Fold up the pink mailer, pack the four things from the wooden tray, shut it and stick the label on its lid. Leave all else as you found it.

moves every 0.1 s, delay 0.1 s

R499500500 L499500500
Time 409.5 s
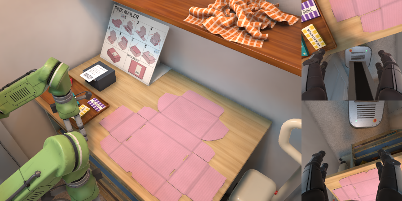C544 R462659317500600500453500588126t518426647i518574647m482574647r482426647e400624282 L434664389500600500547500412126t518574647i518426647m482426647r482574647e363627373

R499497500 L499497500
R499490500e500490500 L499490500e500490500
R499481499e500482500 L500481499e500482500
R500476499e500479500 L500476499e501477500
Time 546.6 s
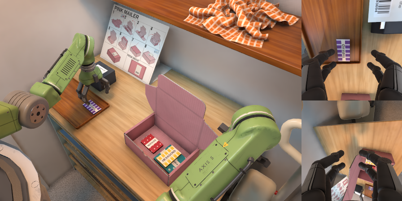C544 R562641351508590544431537437036t518474647i518526646m482526647r482474647e499618283 L442671437500600501571499570084t518554647i518453647m482454647r482547647e412618365

L485498485t500492500i500505500m500505500r500495500
L490498490t500491500i500504500m500503500r500495500
Lt500491500m500502500
Lt500500499i500506499m500506499r500494499
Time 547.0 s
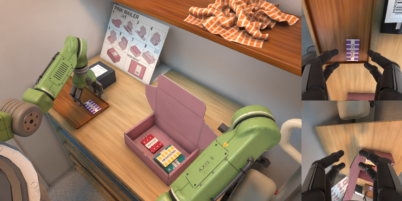C544 R562641351509589544431537437036t518474647i518526646m482526647r482474647e499618283 L437671432500600500571500570067t518543647i518459647m482460647r482540647e410619361

Lt500492499i500518497m500517497r500482497
Lt500498500i500502500m500502500r500498500
Li500495501m500495501r500505501
L500507499t500500501i500491501r500509501
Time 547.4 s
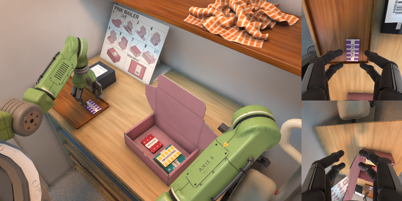C544 R562641351508590544431537437036t518474647i518526646m482526647r482474647e499618283 L437671433500600500571500570057t518539647i518466646m482466646r482534646e410619361

L500521500500498500500t500499500i500496500r500504500
L500527500t500499500m500499500
L500523500
L500516500
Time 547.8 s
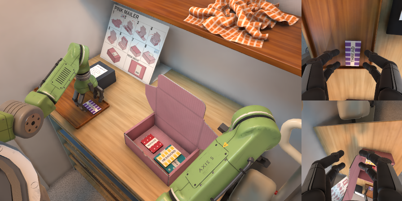C544 R562641351509589544431537437036t518474647i518526646m482526647r482474647e499618283 L438681433499600499570501572060t518538647i518462646m482462647r482538646e410622361

L499512498
L499507498
hold
hold
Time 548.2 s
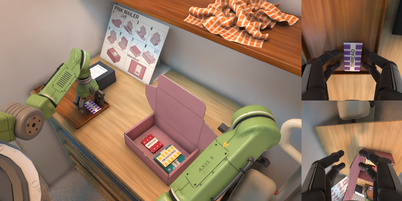C544 R562641351509589544431537437036t518474647i518526646m482526647r482474647e499618283 L438684433500600500570500572060t518538647i518462646m482462647r482538646e410624361

hold
Lt500495500i500505500m500505500r500495500
hold
Lt500495500i500505500m500505500
Lt500495500i500505500m500505500r500495500
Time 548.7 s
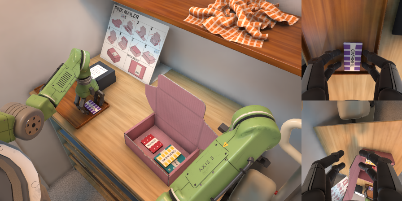C544 R562641351509589544431537437036t518474647i518526646m482526647r482474647e499618283 L438684433500600500570500572051t518534647i518466646m482466647r482534646e410624361

Lt500494500i500505500m500505500r500495500
Lt500494500i500505500m500505500r500495500
Lt500494500i500505500m500505500r500495500
Lt500499500i500499500m500505500r500495500
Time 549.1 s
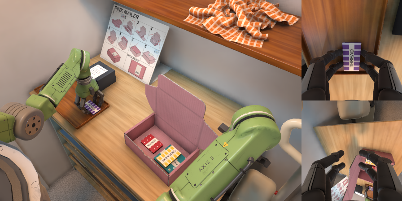C544 R562641351509589544431537437036t518474647i518526646m482526647r482474647e499618283 L438684433500600500570500572042t518528647i518470647m482470647r482529647e410624361

Lt500498499i500502500m500502500r500499500
Lt500489496i500515496m500514496r500487496
Lt500480493i500528491m500526491r500475491
Lt500475491i500535486m500534486r500467487
Li500534487m500533487
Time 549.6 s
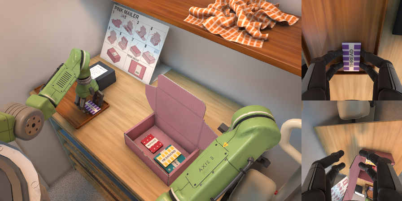C544 R562641351509589544431537437036t518474647i518526646m482526647r482474647e499618283 L438684433500600500570500572038t518526646i518471646m482472646r482527646e410624361

Lr500469488
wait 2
L500486499
L501472498
L509463494
L519462488500501500500
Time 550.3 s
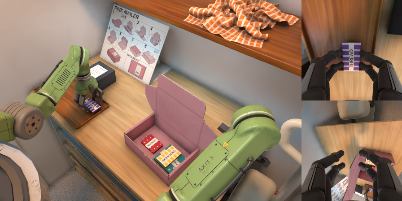C544 R562641351509590544431537437036t518474647i518526646m482526647r482474647e499618283 L438677432500600500570500572038t518526646i518471646m482472646r482527646e410621360

L531470480
L540481475500501500500
L544487473499502500500
L544487473499502500500
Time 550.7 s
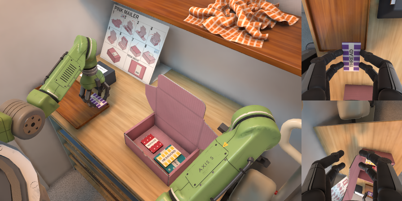C544 R562641351509590544431537437036t518474647i518526646m482526647r482474647e499618283 L453666424500600501571500571038t518526646i518471646m482472646r482527646e415618358

L543488472500502500500
L543488472500502499500
L542489471
L541491469499501499500
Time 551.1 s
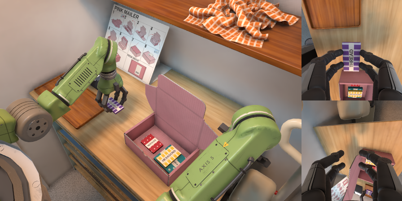C544 R562641351509590544431537437036t518474647i518526646m482526647r482474647e499618283 L472661412500600501573500569038t518526646i518471646m482472646r482527646e423616356

L540495466
L539497465
L537499464500501500500
L537500464
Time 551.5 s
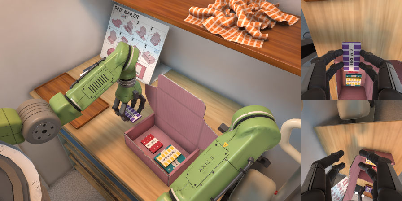C544 R562641351509590544431537437036t518474647i518526646m482526647r482474647e499618283 L490659398500600500573500568038t518526646i518471646m482472646r482527646e431615353

L535508466
L531517471
L521530481
L510539493
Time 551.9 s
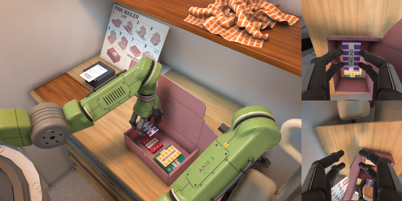C544 R562641351509589544431537437036t518474647i518526646m482526647r482474647e499618283 L504664384499600501574500567038t518526646i518471646m482472646r482527646e438618350

L502537500
L500527501
L499519501
L499513501
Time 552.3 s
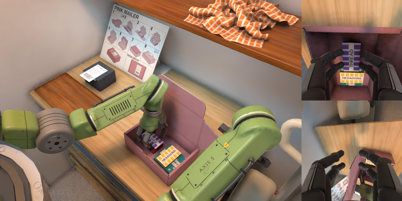C544 R562641351508589544431537437036t518474647i518526646m482526647r482474647e499618283 L507679384499600500574501567038t518526646i518471646m482472646r482527646e438622350

hold
L498501500
L498500500
hold
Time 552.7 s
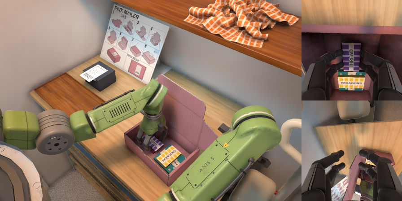C544 R562641351508589544431537437036t518474647i518526646m482526647r482474647e499618283 L506681384500600500574500567038t518526646i518471646m482472646r482527646e437622350

Lt500483494i500526491m500526491r500477492
Lt500494498i500509498m500509498r500492498
Lt500501500i500499500m500499500r500501500
Lt500501500i500499500m500499500r500501500
Lt500501500i500498500m500498500r500501500
Lt500502500i500498500m500498500r500502500
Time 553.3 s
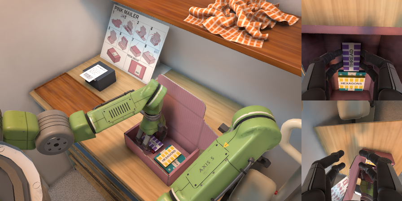C544 R562641351508589544431537437036t518474647i518526646m482526647r482474647e499618283 L506682384500600500574500567043t518528646i518469646m482470646r482529646e437622350

Lt500506500i500495500m500495500r500505500
hold
Li500498500m500498500
Lr500502501
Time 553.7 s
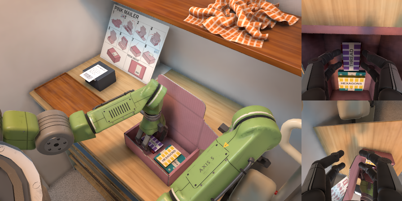C544 R562641351508589544431537437036t518474647i518526646m482526647r482474647e499618283 L506682384500600500574500567053t518534646i518465646m482466646r482533646e437622350

L499497500
L499484500
L499473500
L499479499
L499491499
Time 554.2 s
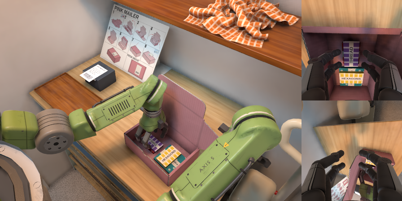C544 R562641351508589544431537437036t518474647i518526646m482526647r482474647e499618283 L506674384500600501574499567053t518534646i518465646m482466646r482535647e437620350

hold
hold
hold
hold
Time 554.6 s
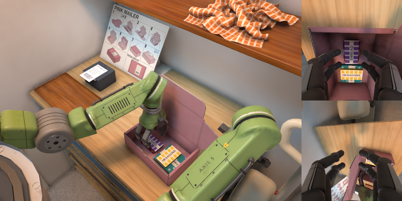C544 R562641351508589544431537437036t518474647i518526646m482526647r482474647e499618283 L506674384500600500574500567053t518534646i518465646m482466646r482535647e438620350

hold
L498500501
hold
L499499500
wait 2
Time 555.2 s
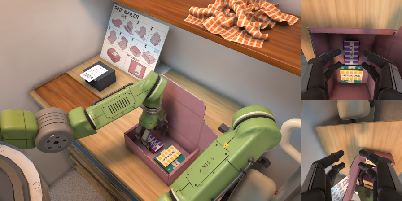C544 R562641351508589544431537437036t518474647i518526646m482526647r482474647e499618283 L506674384500600500574500567053t518534646i518465646m482466646r482535647e438620350

L496478499t500495500i500505500m500505500r500495500
L491459501
L481463511i500505500r500495500
L470477524t500495500i500505500m500505500r500495500
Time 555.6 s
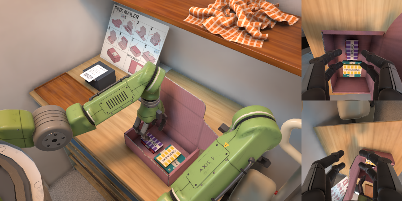C544 R562641351508589544431537437036t518474647i518526646m482526647r482474647e499618283 L503662386500600501574499567044t518530646i518469646m482470646r482530647e436617350

L463488532t500499500i500501500m500501500r500499500
L461494535t500494499i500509498m500509498r500490498
L462495536t500499500i500502500m500502500r500498500
L466492537500500499500t500495499i500507499m500506499r500493498
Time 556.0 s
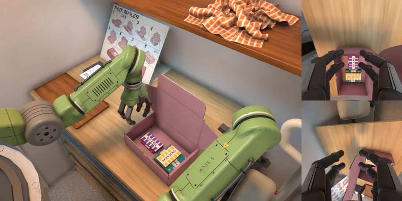C544 R562641351508589544431537437036t518474647i518526646m482526647r482474647e499618283 L487658400500600500574500567033t518525646i518475646m482476645r482524646e428616354

Re501501501 L481485537501501492500t500501501i500499501m500498501r500502501e489493513
L499477537502502484500
L515473534503502479500i500497501
L524472529503502477500t500501500
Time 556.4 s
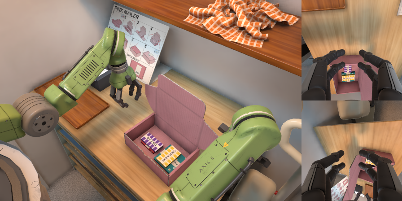C544 R562641351508589544431537437036t518474647i518526646m482526647r482474647e499619283 L486650416521598502574483565034t518526647i518475647m482474646r482525647e425614361

L525475524503502478500r500501500
L521479519503502481500
L512487510502501489500
hold
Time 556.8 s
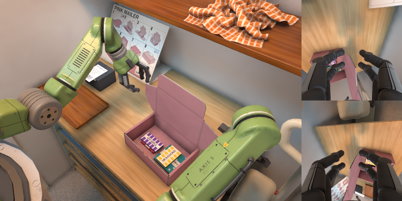C544 R562641351508589544431537437036t518474647i518526646m482526647r482474647e499619283 L495641425544590504569463563036t518526647i518474647m482474646r482526647e425615366

L500499499500500498500
L500500499500500499500
L499500499
hold
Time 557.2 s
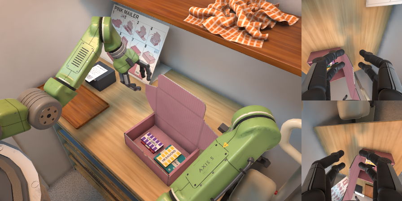C544 R562641351508589544431537437036t518474647i518526646m482526647r482474647e499619283 L495641425545589504568462563036t518526647i518474647m482474646r482526647e424616365

R498500501t500503500i500498500m500497500r500503500 L501499498t500497500i500503500m500502500r500497500
R493499509t500505500i500495500m500495500r500505500 L507499491t500495500i500505500m500505500r500494500
R487499517t500505500m500495500r500505500 L513499484t500495500i500505500
R484499520t500505500i500495500m500495500r500505500 L515499482t500495500i500505500m500505500r500494500
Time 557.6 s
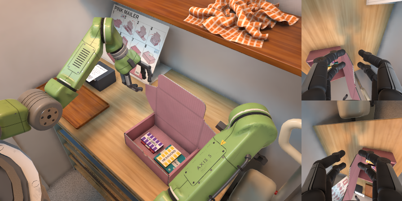C544 R559641355508590544431537437028t518478647i518523646m482522647r482478647e499619285 L498641422545589504568462563027t518522647i518478647m482478646r482521647e425616364

R484499518t500505500i500495500m500495500r500505500 L515500482t500495500i500505500m500505500r500494500
R486499514t500505500i500495500m500495500r500505500 L513500484t500495500i500505500m500505500r500494500
R488499511t500505500i500495500m500494500r500505500 L510499487t500495500i500505500m500505500r500494500
R491499508t500505500i500495500m500494500r500505500 L507499491t500495500i500505500m500505500r500494500
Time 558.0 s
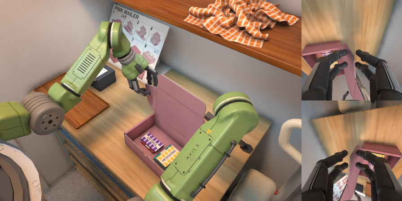C544 R553641362509590544431537437016t518485647i518517646m482516647r482484647e497619287 L504641415545589504568463563016t518516647i518484647m482483646r482515647e428617361

R495499504t500505500i500495500m500494500r500506500 L503499495t500495500i500505500m500505500r500494500
Rt500505500i500495500m500494500r500506500 L501499497t500495500i500505500m500505500r500494500
R499500500t500505500i500495500m500494500r500506500 Lt500495500i500505500m500505500r500494500
Rt500505500i500495500m500494500r500506500 Lt500495500i500506500m500505500r500499499
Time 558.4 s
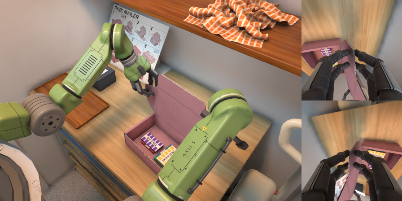C544 R552641363509590544431537437005t518491647i518512647m482509647r482490647e496619288 L505641414545589504568462563004t518509647i518488647m482489647r482510648e428617361

R498499499500501500500i500499500m500497500r500502500 Lt500495500i500500499m500505500
R497499499499507502500t500507496i500488495m500488494r500513494 L498499498499493501500t500499500m500505500
R496499498498515503500t500517489i500474484m500473483r500528483 L497499496497485503500t500495497i500510496m500507497r500490496
R494499497497524505500t500526483i500462474m500462472r500539472 L497499493495476504500t500485492i500526488m500521488r500475488
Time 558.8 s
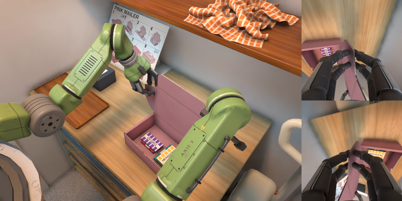C544 R552641362511590541424534445000t518494646i518508646m482506646r482492647e496619288 L505641413543590507562465570001t518507647i518490646m482493647r482510647e428617360

R492498497497531507500i500465476 L496499492494469504500t500475485i500537478m500533477r500463477
R490498498497536508500t500525484m500464474r500537474 L496499491492464504500t500472482i500537475m500537473r500462474
R489499499498540509500i500467478r500536474 L497499490490461503500i500535476r500464475
R489499500500542511500 L499499489489458502500t500472481
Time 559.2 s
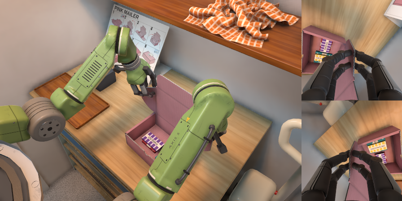C544 R548641361519594530403523489000t518494645i518507645m482506646r482494646e493619290 L503641410532594516520477595000t518507646i518494645m482493646r482506646e430617357

R489499501501543511500 L500500489489457501500
R490499502502543511500 L501499489490458499500t500473482
R491499502504541510500 L502499490490459497500
R491498503505539508500r500534476 L502499491491461496500
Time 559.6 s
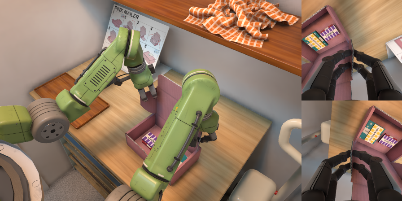C544 R544641362519596521413507549000t518495645i518507645m482507646r482495645e493619294 L504641406522596518459493591000t518506646i518494645m482492646r482505645e434617355

R492499503505537506500 L502499492494463496500r500467477
R492499502504531502500 L501500492498469496500
R492501500505524498500i500466477m500462473r500532478 L498501492501476495500
R488504493508514492500 L491505489507486491500
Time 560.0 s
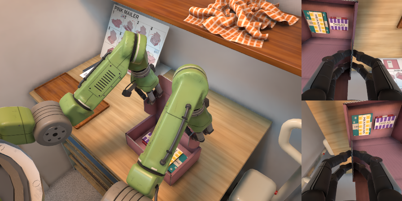C544 R540642364524595517444499583000t518495645i518507645m482508646r482496645e490621295 L505641402519595523423500564000t518506646i518494646m482492646r482504645e435619353

R485507486512505486500 L484508486512494486500
R481511481516501482500 L479512484516499482500i500536474m500539472r500469478
R480515479518500480500 L478516483518500480500
R481518480519500479500 L479520484519499479500
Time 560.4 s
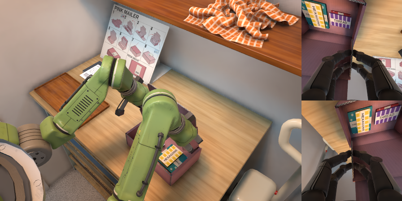C544 R534646358546581535447494585000t518495645i518508645m482508646r482496645e476634275 L499645396539581543421506561000t518506646i518494646m482491646r482504645e414633339

R483521483520501479500 L480523486519499478500
R486523486519501479500 L483524488519500479500r500470480
R488523487518500479500t500523485i500466476m500460471r500530479 L485525490518500480500
R490522489514496480500 L487523492518503484500
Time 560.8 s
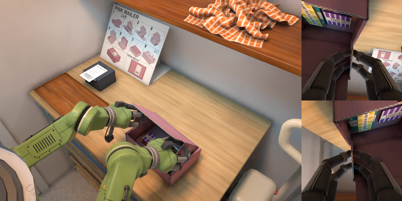C544 R528655352567552553445488582000t518495645i518507645m482509646r482497645e466637246 L492654391559552562423512563000t518506645i518494646m482491646r482503645e385638326

R493520490509493481500 L489521494519506488500
R496516492504492483500 L492517496517507493500
R497512495501493486500 L494513498513507497500m500540471
R498507498501496491500m500460470 L496508499508505499500t501474483m500540470
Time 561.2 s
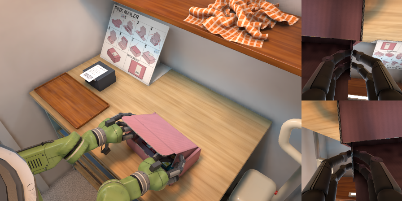C544 R526661349571530563435497576000t518495645i518508645m482508646r482496645e464635235 L490660389570530565431503572000t518506645i518493646m482492646r482504645e374636321

hold
R499499500
hold
hold
hold
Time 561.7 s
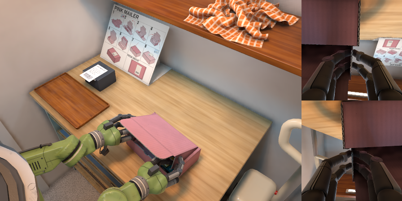C544 R526662349571528564434498575000t518495645i518508645m482508646r482495645e464635234 L489661389571528565432502573000t519506645i518493646m482492646r482505645e373636321

Rt500512494i500481490m500477488r500517491 Lt500486493i500520489m500522488r500483491
Rt500499500i500499500m500499500r500501500 Lt500499500i500501500m500501500r500499500
Ri500501500m500501500r500499500 Lt500501500i500499500m500499500r500501500
Rt500499500i500501500m500501500r500499500 Lt500501500i500499500m500499500r500501500
Rt500499499i500502499m500501499r500499499 Lt500501499i500499499m500499499r500501499
Rt500498499i500502499m500502499r500498499 Lt500502499i500498499m500498499r500502499
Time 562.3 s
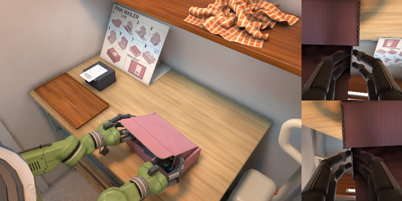C544 R526661349571528564434498575001t518492645i518509646m482510647r482493646e464635234 L489661389571528565432502573001t518508646i518491646m482490647r482507646e373636321

Rt500491500i500509500m500509499r500489500 Lt500509500i500492500m500492500r500510500
Rt500482501i500515501m500514500r500482500 Lt500517500i500486501m500487500r500516501
Rm500513500r500485501 Lt500518501i500482501m500483500r500519501
Rt500492501i500508501m500508501r500491501 Lt500518500i500481500m500482500r500519500
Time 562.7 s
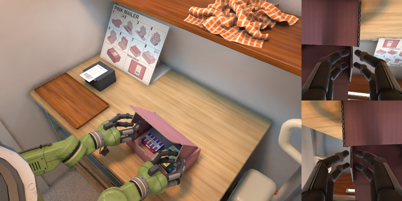C544 R526661349571528564434498575025t518479646i518520646m482520646r482480646e464635234 L489661389571528565432502573023t518521646i518481646m482481646r482518646e373636321

Lt500516500i500481500m500481500r500519500
Lt500516500i500482500m500482500r500519500
Ri500501500
Lr500507500
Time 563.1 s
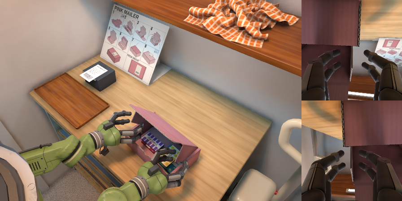C544 R526661349571528564434498575034t518474646i518525646m482525647r482475646e464635234 L489661389571528565432502573066t518542646i518459647m482459647r482541647e373636321

Lt500502500
hold
R499500499 L499499499
R498499498 L498498498
R495496495 L495496495
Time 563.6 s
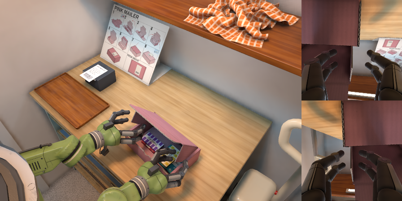C544 R526661349571528564434498575035t518474646i518525646m482525647r482475646e465635234 L489661389571528565432502573074t518545646i518455647m482455646r482545647e373636321

R490492491 L490493491
R484488486 L484489486
R479484482 L479484481
R483484482497499498500 L480486487501501503500
